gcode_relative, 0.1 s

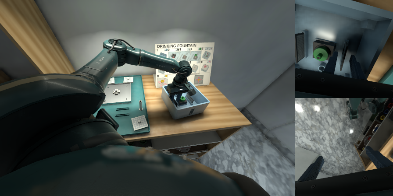R 295 -294 320, 0 0 -100, 0 100 0, 110. L 497 216 48, 1 0 -100, -86 51 0, 32. Base. Head 43 46. Camera 88 56 483, 51 48 -71, 69 -73 0

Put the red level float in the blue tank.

T2 G91 G1 X-0.2 Y0.0 Z7.0
